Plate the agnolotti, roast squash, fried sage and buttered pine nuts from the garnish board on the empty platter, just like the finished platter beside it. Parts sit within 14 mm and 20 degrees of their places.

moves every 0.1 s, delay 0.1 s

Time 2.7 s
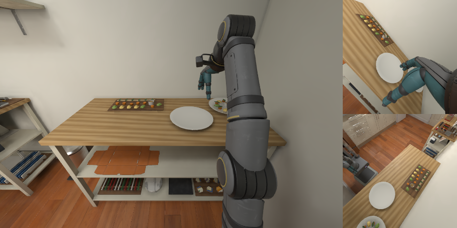C531 R536541367500600500490500600080t513490603i518589604m503590605e541555292

hold
R500498500e500498500
R500494500e500494500
R501488501e500488500
R501482501e500481500
R501475501e500479506
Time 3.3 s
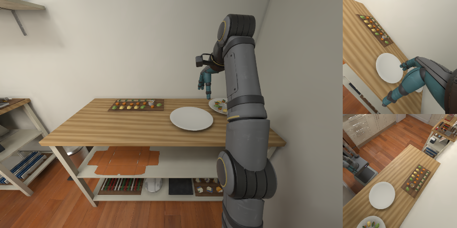C531 R536540366500600500490500600080t513490603i518589604m503590605e541555292

R500469501e501485522
R500467501e501485524
R501468501e501481517
R501468500e501476507
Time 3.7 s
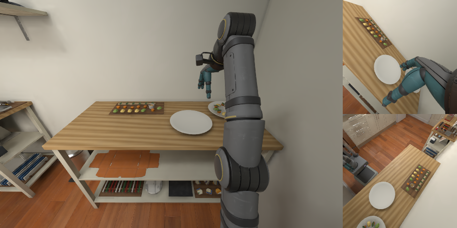C531 R535539367500600500490500600080t513490603i518589604m503590605e541558297

R501470500e500472502
R501470501e500471499
R501471501e500470497
R501470501e500471500
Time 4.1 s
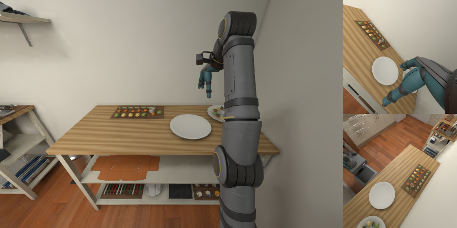C531 R536539366500600500490500600080t513490603i518589604m503590605e541559299

R500470500e500471500
R500469501e500472501
R500471501e500470498
R501471501e500470498
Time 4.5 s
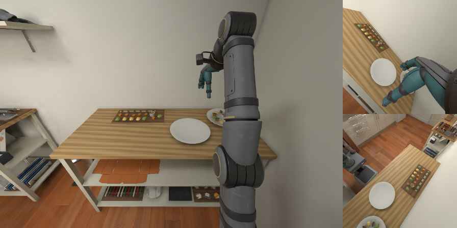C531 R536539366500600500490500600080t513490603i518589604m503590605e541559299

R501471501e500471499
R501469500e500472501
R500470500e500472501
R500472501e499467492
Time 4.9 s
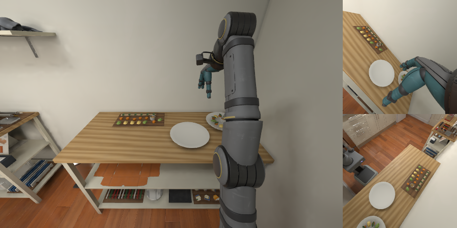C531 R536539367500600500490500600080t513490603i518589604m503590605e541559299

R500477501e498458473
R501484500e499466475
R501491499e500480484
Re500494496
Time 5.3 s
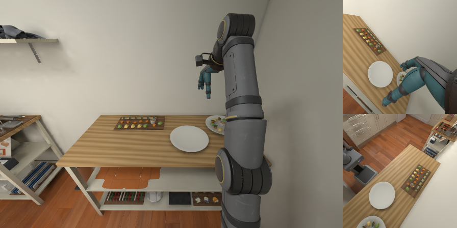C531 R536540367500600500490500600080t513490603i518589604m503590605e541556293

hold
hold
hold
hold
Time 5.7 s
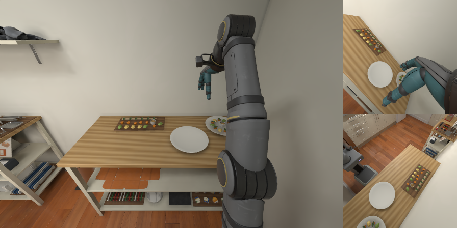C531 R536541366500600500490500600080t513490603i518589604m503590605e541555292

B503504499
B508510498
R499500502 B514519497
B520527496
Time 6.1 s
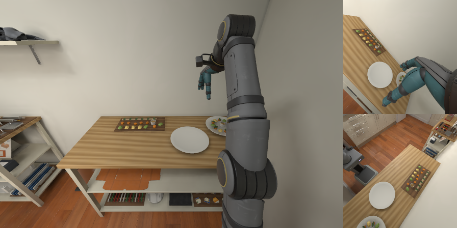C531 R535541367500600500490500600080t513490603i518589604m503590605e541555292

B526535495
B531541494
B535546494
B538550493
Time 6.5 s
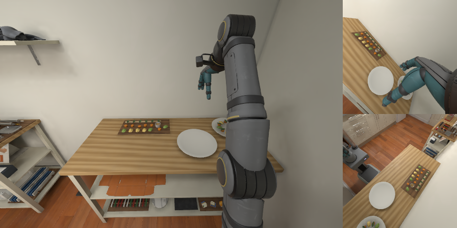C531 R536541367500600500490500600080t513490603i518589604m503590605e543555291

B540553492
B542555491
B542556491
B542555492
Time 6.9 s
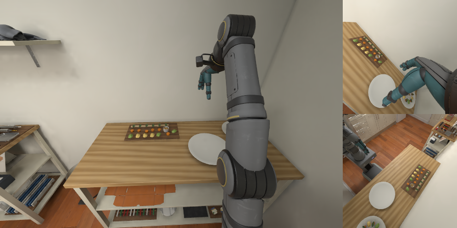C531 R536541367500600500490500600080t513490603i518589604m503590605e544555291

B540553492
B538550493
B534546493
B530540494
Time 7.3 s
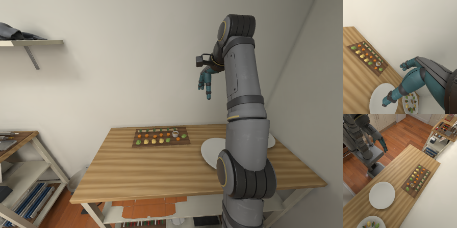C531 R536541367500600500490500600080t513490603i518589604m503590605e544555291

B526534495
B520527496
B514519497
B508510498
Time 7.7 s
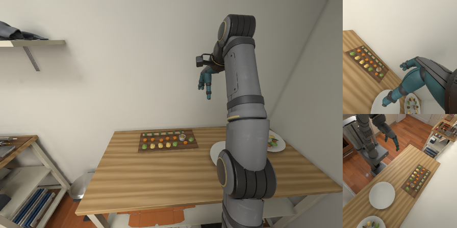C531 R536541366500600500490500600080t513490603i518589604m503590605e543555291

hold
hold
B500501500
B502503500
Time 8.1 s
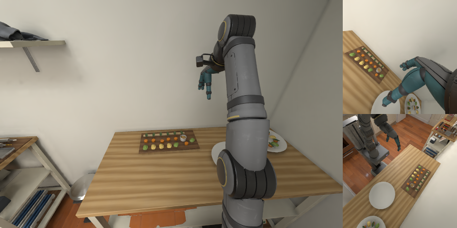C531 R536541367500600500490500600080t513490603i518589604m503590605e541555293

B503503500
B503504500
B503504499
B504505499
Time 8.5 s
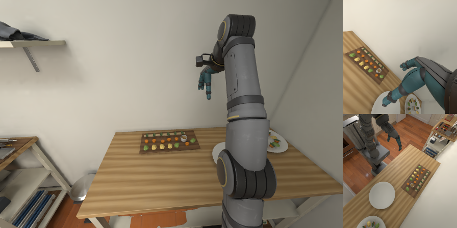C531 R536541367500600500490500600080t513490603i518589604m503590605e541555292

B504506499
B504506499
B505507499
B506507499
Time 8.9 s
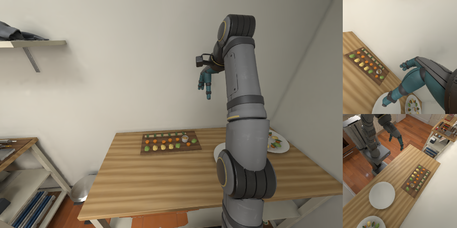C531 R536541367500600500490500600080t513490603i518589604m503590605e541555292

B506508499
B506508499
B506508499
B506508499
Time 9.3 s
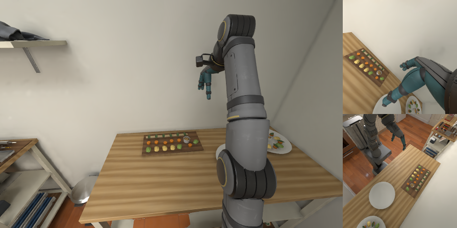C531 R536541367500600500490500600080t513490603i518589604m503590605e541555292

B507509498
B507509498
B507509499
B506509499
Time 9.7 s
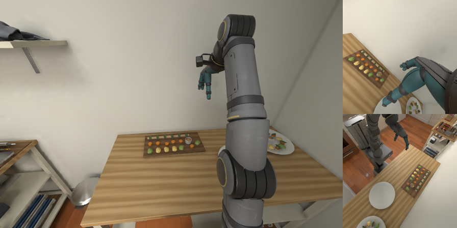C531 R536541367500600500490500600080t513490603i518589604m503590605e542555292

B506509499
B506509499
B507508499
B506508498
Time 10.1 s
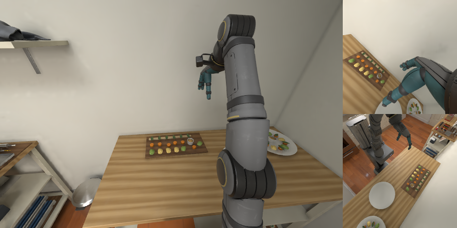C531 R536541367500600500490500600080t513490603i518589604m503590605e542555292

B506507498
B505507499
B505507499
B505507499
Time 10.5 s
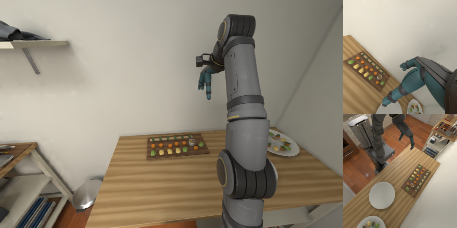C531 R536541367500600500490500600080t513490603i518589604m503590605e541555292

B504506499
B504505500
B503504500
B503503499
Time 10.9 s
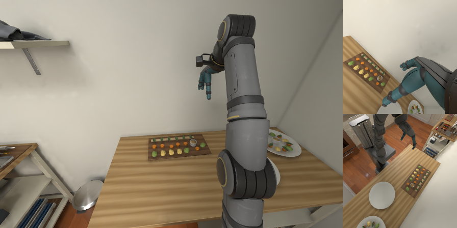C531 R536541367500600500490500600080t513490603i518589604m503590605e541555293

B502503499
hold
B501502500
hold
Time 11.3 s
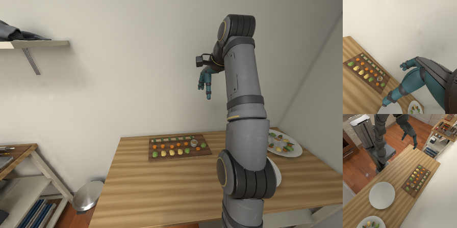C531 R536541367500600500490500600080t513490603i518589604m503590605e541555293

hold
hold
hold
hold
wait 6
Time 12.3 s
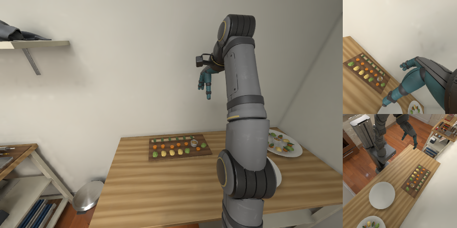C531 R536541367500600500490500600080t513490603i518589604m503590605e541555293

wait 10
Rm500497500
Ri498500500m500480498
Ri496500500m501457483
Ri495500500m502453463
Rm501469463
Rm501488476
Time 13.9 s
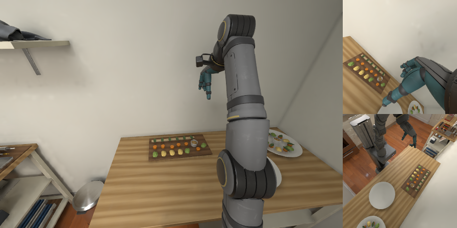C531 R536541367500600500490500600067t513490603i514589604m504549590e541555293

hold
Rm500499495
R501500501t500501501i500498501
R503508504t500507501i500493500
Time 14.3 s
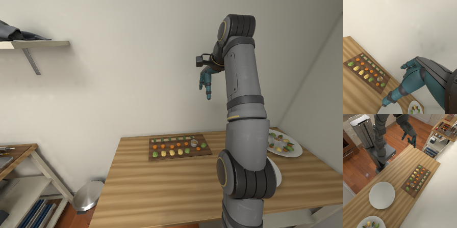C531 R536541367500600500490500600060t513490603i513587604m505537565e541555293

R505518509500499500500t500510499i500488493
R509534516500497499500t500512494i500488489
R512549522500494499500i500489487
R515561527500490498500i500497494
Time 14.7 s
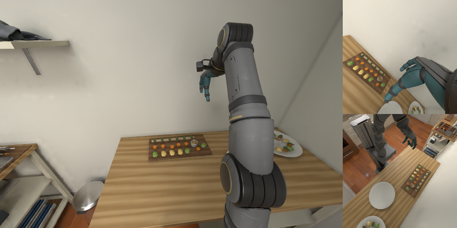C531 R537546369500600500489500599045t512497602i513574600m505537563e541553287

R517567530501487498500t497499492i500497496
R518570531501484497500
R519571532501483497500t499500488
R518571532501483497500t499502493
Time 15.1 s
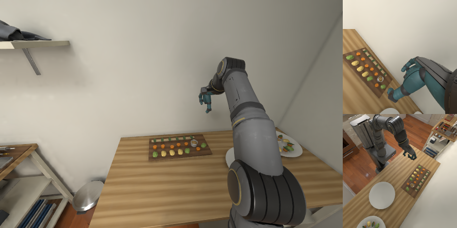C531 R542567379503600500475500597033t514507599i513569592m505537563e543552283

R518571532502483497500t500504495
R518571531502483497500t500501500i500498500m500500499
R518571531502483497500t500500501m500500498
R518571531502483498500t500501499i500501500m500499500
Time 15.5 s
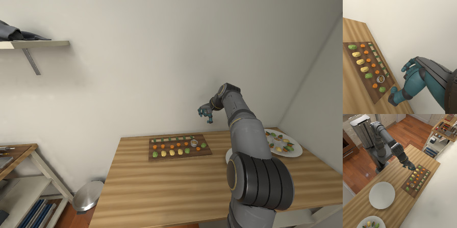C531 R548591389506600503456500590030t513509592i513568591m505537563e545554290

R518570532502483498500i500501500
R518570532502483498500m500500501
R518570531502483497500
R518571531503483497500
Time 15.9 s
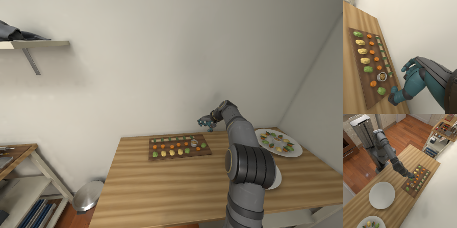C531 R554615400508600506439500579029t513510591i513568591m505536563e550562303

R518571531503484498500
R516569530503486498500
R516565528502488499500
R513556523502492499500
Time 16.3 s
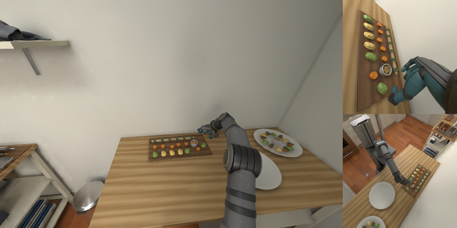C531 R560639411509599510425500567029t513510591i513568591m505537563e558577316

R511545517
R507531511
R504519507
hold
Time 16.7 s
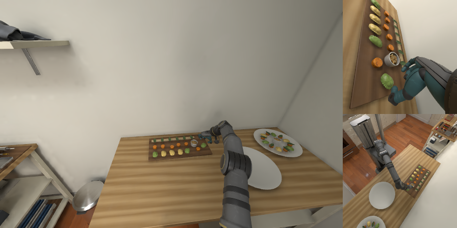C531 R563656417509599512421500561029t513510591i513568591m505537563e561594324

hold
R500500501
hold
R500500500
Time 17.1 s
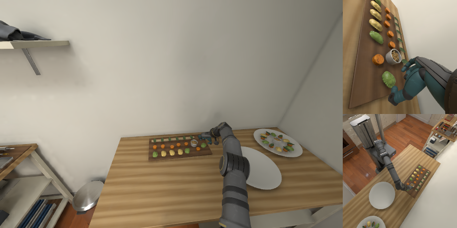C531 R564658418509599512421500561029t513510591i513568591m505537563e561597325

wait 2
R500500500
R500502500
R500505500
R500507500
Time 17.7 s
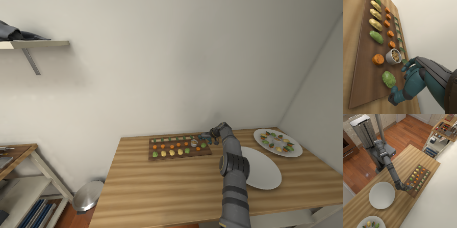C531 R564658418509599512421500561029t513510591i513568591m505537563e561597325

R500507500499501500500
R500507500
R500507500
R500507500
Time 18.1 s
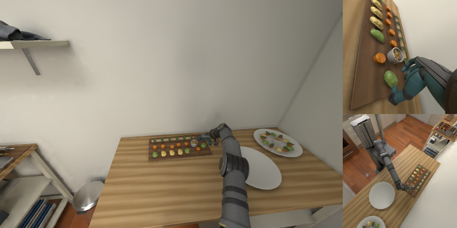C531 R564661418509599511421500562029t513510591i513568591m505537563e561598325

R501507500
R500507500
R500507500
R500507500
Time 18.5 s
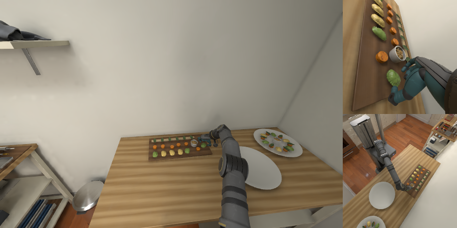C531 R564663418509599511421500562029t513510591i513568591m505537563e561600326

R500507500
R501506500
R500505500
R500504500
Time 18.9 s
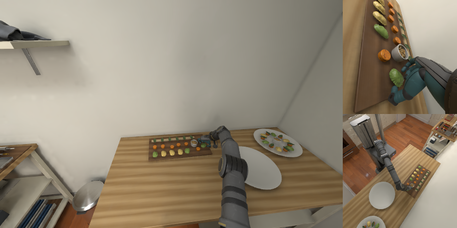C531 R564666418509599511421500562029t513510591i513568591m505537563e562601326

R500504500
R500505500
R500505500
R500505500
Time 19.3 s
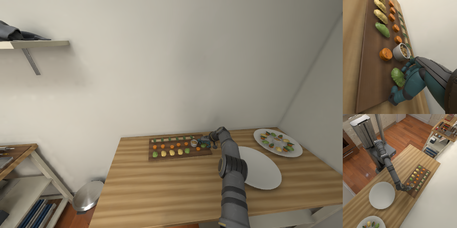C531 R564667418509599511421500562029t513510591i513568591m505537563e562602326

R500499500
hold
Ri500501501
hold
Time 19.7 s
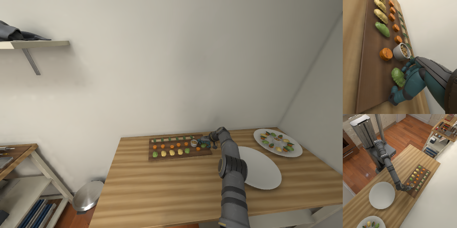C531 R564667419509599511421500562029t513510591i513568591m505537563e562602326

hold
R500500500
Rt500503500i500497500
R500500499t501509500i501492500
Rt501506500i500499500
Rt500502499i500499499m500500498
Rt500500499i500500499m500500497
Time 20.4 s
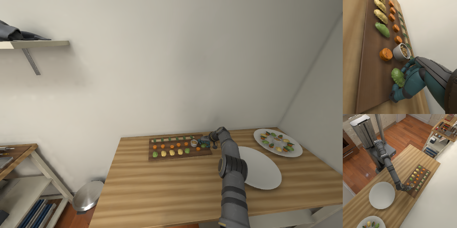C531 R564667418509599511421500562021t513516591i513564592m505537563e562602326

hold
Rm500500498
Rt500500501i500499501m500500502
Rt501504501i501496501
hold
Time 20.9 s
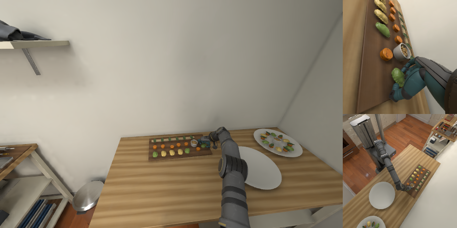C531 R564667418509599511421500562021t513516590i513564591m505537561e562602326

Rt501504500i501495500
R500498500i500496500
R500494500
R501485499t500499499i500498499
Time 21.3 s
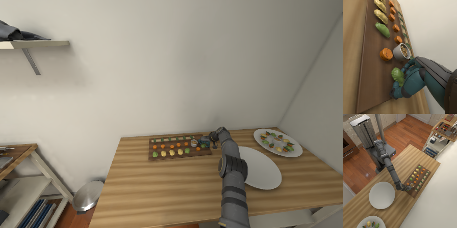C531 R564667418509599511421500562015t514520591i514559592m505537562e562602326

R503476497500502500500t499500499i500498499m500500498
R515470488500507500500m500500497
R528470479500513500500t500501500
R540477469500523500500i500498500
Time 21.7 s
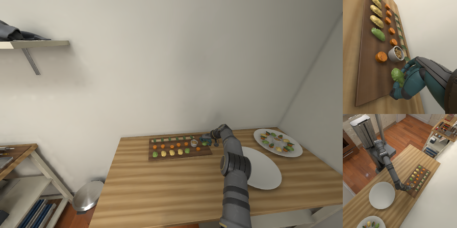C531 R566660416510599511424500565015t514520590i514558591m505537560e562596324

R548486462500531500500t500501500
R553493458500539500500m500500499
R557497455500542499500t500502500i500498500
R558499455499544499500
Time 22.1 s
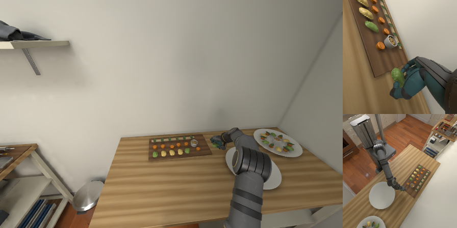C531 R582655404513599507453500588013t514520590i514557591m505537559e564578314

R558500455499544500500
R558500455500544500500
R558500455500544500500
R558500455499544499500m500500501
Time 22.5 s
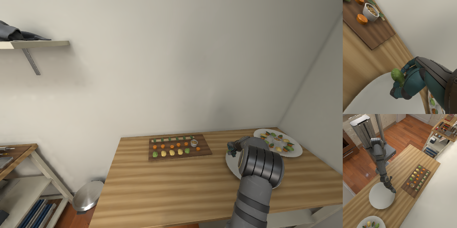C531 R602655389515599500502500600013t514521591i514556591m505537558e563569306

R558501456499544499500
R558501457499544499500m500500502
R557502458500543499500
R554504460500537499500
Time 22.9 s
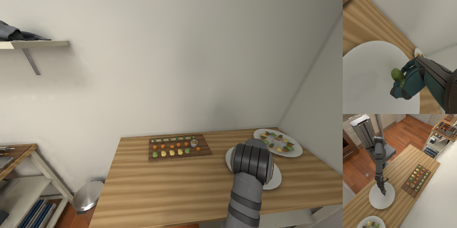C531 R622655374512599492551501586012t514522590i514556592m505537560e557567307

R549508463500530499500
R540513470499520499500
R530517477499512500500m500500501
R519516485
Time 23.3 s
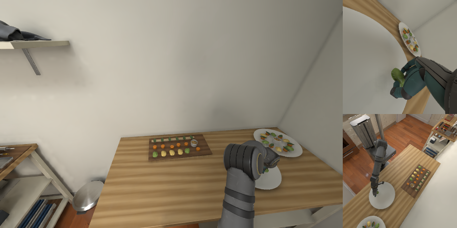C531 R638658362509599489577500564012t514522590i514556592m505537560e556572313

R511512492
R505506497500500499500
R501503499
hold
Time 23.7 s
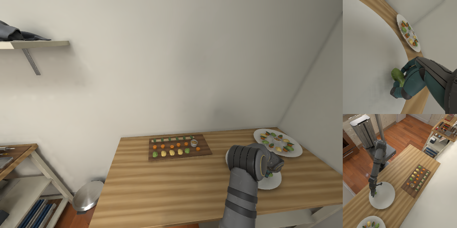C531 R642662359509599488578500562012t514522590i514556592m505537561e560575314

hold
hold
R500503501
R500507501
R500511501
